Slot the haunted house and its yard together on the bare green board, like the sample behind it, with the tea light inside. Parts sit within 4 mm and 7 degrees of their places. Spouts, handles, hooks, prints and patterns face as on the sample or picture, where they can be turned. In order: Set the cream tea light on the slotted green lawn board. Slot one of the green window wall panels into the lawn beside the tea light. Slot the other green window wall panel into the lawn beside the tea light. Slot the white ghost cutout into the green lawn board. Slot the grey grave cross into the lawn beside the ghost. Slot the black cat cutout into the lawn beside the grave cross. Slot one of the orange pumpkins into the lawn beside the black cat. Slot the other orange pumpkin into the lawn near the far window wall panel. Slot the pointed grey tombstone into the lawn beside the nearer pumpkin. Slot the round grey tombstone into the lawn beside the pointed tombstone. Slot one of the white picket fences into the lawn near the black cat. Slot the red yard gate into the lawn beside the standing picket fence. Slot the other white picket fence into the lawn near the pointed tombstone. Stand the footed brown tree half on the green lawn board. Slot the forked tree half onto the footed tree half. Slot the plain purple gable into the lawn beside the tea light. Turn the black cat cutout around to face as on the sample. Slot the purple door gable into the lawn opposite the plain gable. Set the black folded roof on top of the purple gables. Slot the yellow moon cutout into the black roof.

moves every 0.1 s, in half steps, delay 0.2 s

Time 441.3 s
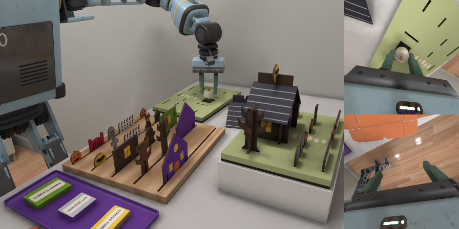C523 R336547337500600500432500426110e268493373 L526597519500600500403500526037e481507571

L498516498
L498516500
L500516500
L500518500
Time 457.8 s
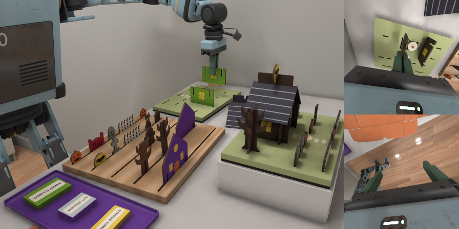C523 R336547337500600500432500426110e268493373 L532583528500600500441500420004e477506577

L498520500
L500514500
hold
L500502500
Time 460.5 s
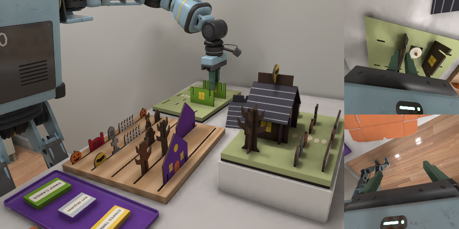C523 R336547337500600500432500426110e268493373 L532596528499600500440500420018e480508573

L474430459500520500504
L459442433500530500500
L449462418500536500500
L446476409500540500500
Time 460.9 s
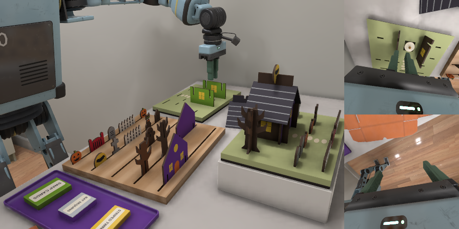C523 R336547337500600500432500426110e268493373 L529583523500600500434500425019e478506576

L444482407500542500500
L442488407500544502500e529488457
L442490409500544502500e532486447
L444492407500542500500e533488439
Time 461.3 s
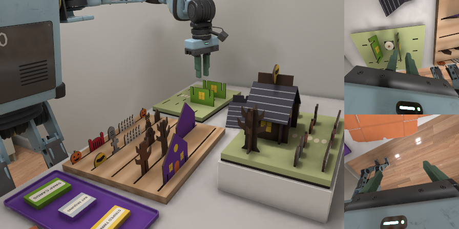C523 R336547337500600500432500426110e268493373 L518577504500600500415500447022e482506571

L442496407500542500500
L442496407500542500500
L442500407500542502500
L442502407500542502500e526494412
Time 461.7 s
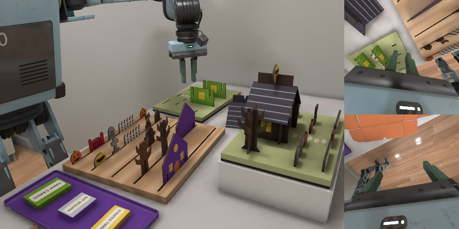C523 R336547337500600500432500426110e268493373 L505575484500600500402500478022e489503557

L442506407500544500500e522494410
L444508407498544500500e515498403
L444512407498542500500e509504402
L444518409500540500500e503508400
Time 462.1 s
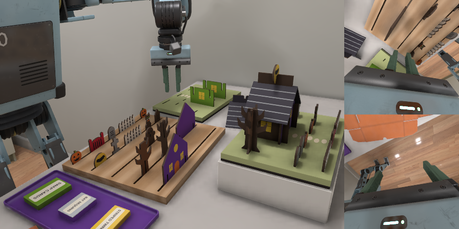C523 R336547337500600500432500426110e268493373 L492575463500600501401500511022e495502538

L447530416500538500500e497516403
L461538435498530500500e494520427
L476546461498518500500
L490544485500508500500
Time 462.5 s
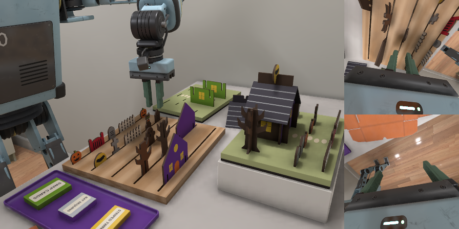C523 R336547337500600500432500426110e268493373 L481579446500600501408499538022e495504516

L499530494
L500518500
hold
hold
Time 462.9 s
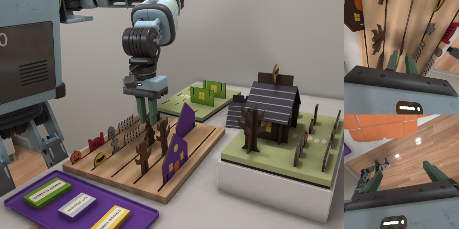C523 R336547337500600500432500426110e268493373 L476588438500600501413500549022e494509509

hold
L500520502
L500540502500502502500
L500544502
L502536500
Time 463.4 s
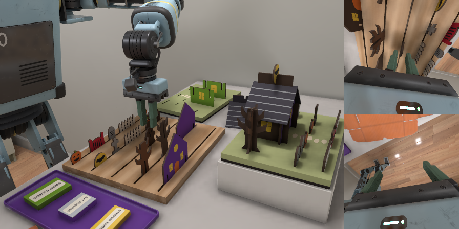C523 R336547337500600500432500426110e268493373 L476591438500600500413500549022e494510509

L500522500
hold
hold
L500500500500500500478
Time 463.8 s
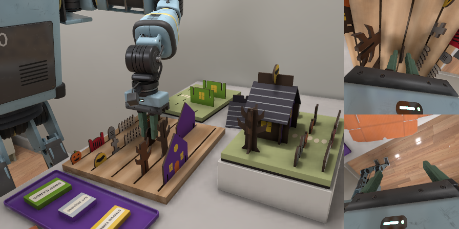C523 R336547337500600500432500426110e268493373 L476598439499600501413499550022e494514508

hold
hold
hold
hold
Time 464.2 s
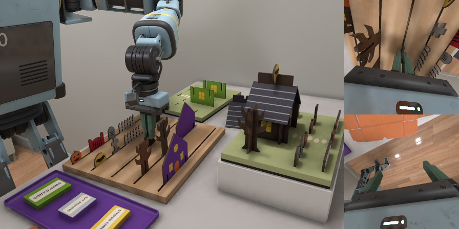C523 R336547337500600500432500426110e268493373 L476598439499600501413499550004e494514508

hold
L500478500
L504454504e505470513
L517440528e508460535
L532440554500504500500e511462568
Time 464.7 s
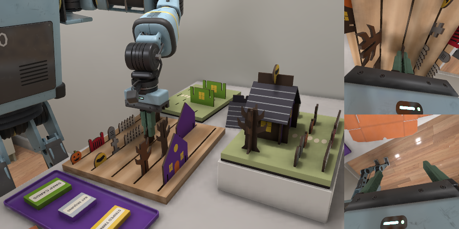C523 R336547337500600500432500426110e268493373 L476595439499600500413499550004e494514508

L546450574e508472587
L555462583500504500500e503478597
L557476589500506500500e495486598
L558484591500506500500e489492595
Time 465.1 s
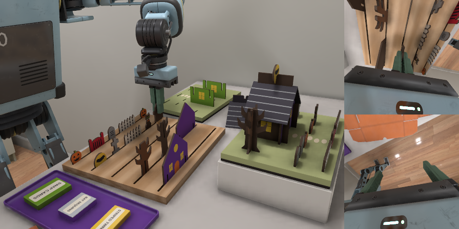C523 R336547337500600500432500426110e268493373 L484583451500600500414500552004e496506521

L560488589500506500500e484494591
L558498591502506500500
L558502589500506500500
L557512589502506500500
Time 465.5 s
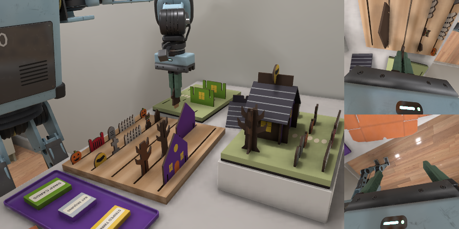C523 R336547337500600500432500426110e268493373 L496580469499600500417500555004e494504543

L551520580502504500500
L543528565500504500500
L527534543
L515536524
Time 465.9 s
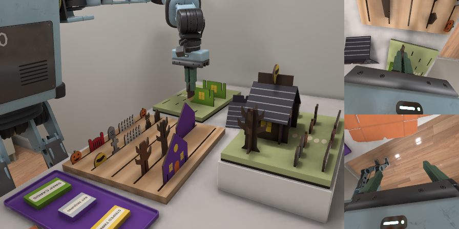C523 R336547337500600500432500426110e268493373 L509583489499600500419499559004e488505559

L507534511
L502528502
L500520498e505498491
L500514500
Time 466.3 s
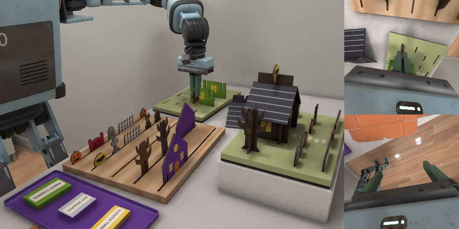C523 R336547337500600500432500426110e268493373 L512591494499600500420499560004e487508562

L500508500
hold
hold
hold
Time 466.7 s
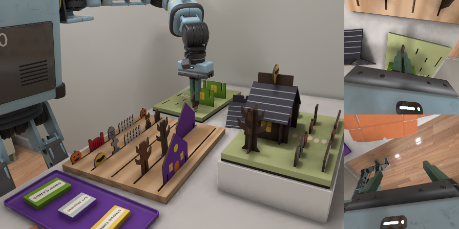C523 R336547337500600500432500426110e268493373 L512593494499600500420499560004e487508560

hold
L500508500
L500516502502500498500
L500520502
L500518500
L500518500
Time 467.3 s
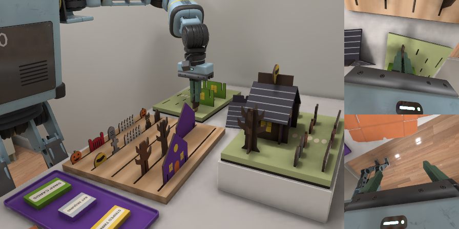C523 R336547337500600500432500426110e268493373 L512595494499600500420499559004e488508560

L500518500
L500512500
hold
hold
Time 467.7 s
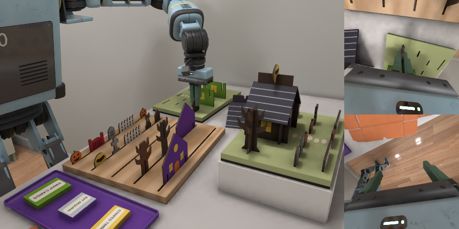C523 R336547337500600500432500426110e268493373 L512598494500600501420499560004e488509559

L500504500500500500514
L500500500
hold
hold
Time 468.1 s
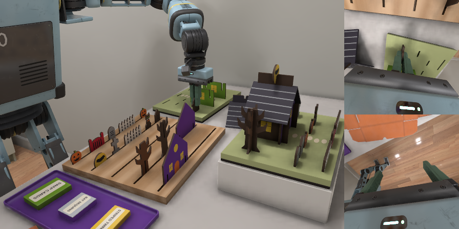C523 R336547337500600500432500426110e268493373 L512598494499600501420499560010e488509559

hold
hold
hold
L500480500
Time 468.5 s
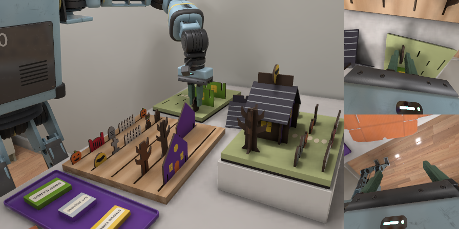C523 R336547337500600500432500426110e268493373 L512598494500600501420499560018e488509559

L498456498
L487436487
L473428471500498500504
L455440451
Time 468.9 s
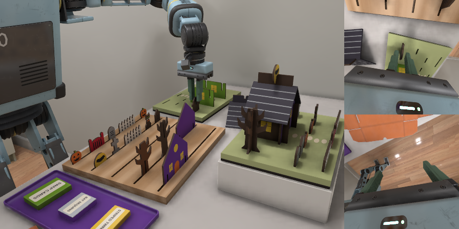C523 R336547337500600500432500426110e268493373 L512592494500600500420500559018e487508560

L441458433500496500500e519482460
L434472424500494502500
L430480424
L428488424500496500500
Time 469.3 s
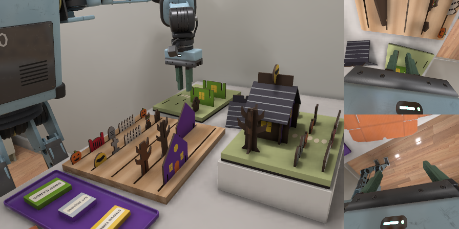C523 R336547337500600500432500426110e268493373 L503581484500600500419500558022e489504557

L430490422500494500500
L430494422e517492417
L428498422500496500500e512492411
L428500422500494500500e507498404
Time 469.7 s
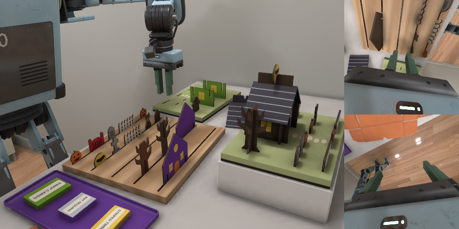C523 R336547337500600500432500426110e268493373 L485577465500600501416500554022e494503541

L430504424e502504406
L430510424498496502500e496508405
L430512422498494502500e489510402
L432522426500494500500e483516403
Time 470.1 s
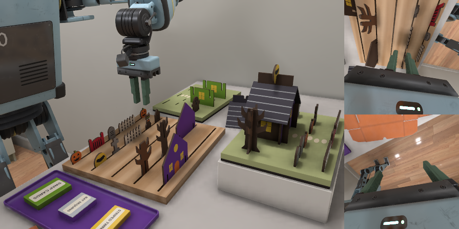C523 R336547337500600500432500426110e268493373 L470578448500600501414500552022e496503520

L437532433500496500500e478522411
L455542451
L475546471
L491542489
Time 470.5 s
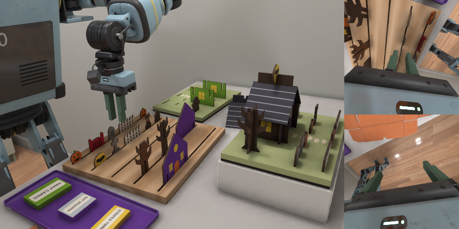C523 R336547337500600500432500426110e268493373 L455583433500600501413499549022e492506499

L498530498
L500516500
hold
hold
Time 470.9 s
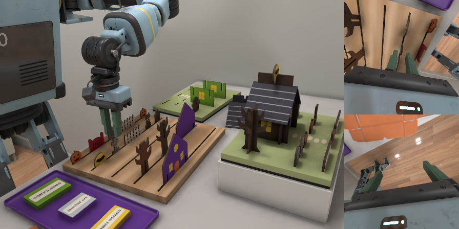C523 R336547337500600500432500426110e268493373 L453591430500600501412499548022e490512494

L500500502500498500500
hold
L500500500500500500500
L500502500
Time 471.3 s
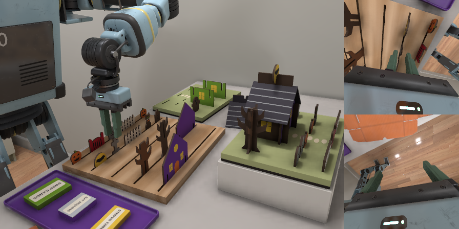C523 R336547337500600500432500426110e268493373 L453591430500600500412499548022e490512494

L502518500
L502534502
L502538502
L500534500
L500520500500500498500
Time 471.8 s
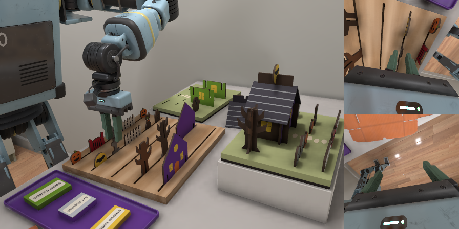C523 R336547337500600500432500426110e268493373 L453595431500600501412499548022e489514494

hold
L500500500
L500500500500500500478
hold
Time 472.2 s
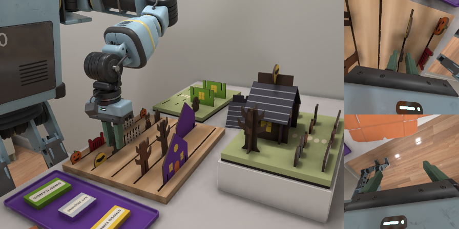C523 R336547337500600500432500426110e268493373 L453600431500600501412500548022e489517493

hold
hold
hold
hold
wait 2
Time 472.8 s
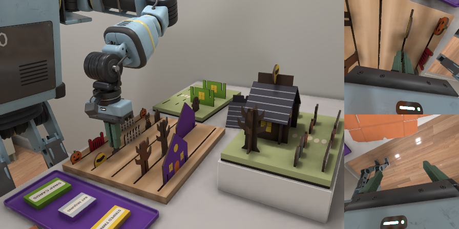C523 R336547337500600500432500426110e268493373 L453600431500600501412500548005e489517493

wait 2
L500478500500498500500e504480502
L499454508500494500500
L500444536500470500500
L503450567500442500500
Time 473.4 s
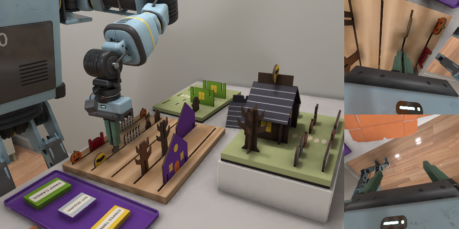C523 R336547337500600500432500426110e268493373 L453598431500600501412500547004e489516493

L505458583500428502500
L506470587500424502500e519484583
L511480586500424500500e515486584
L513484584502424500500
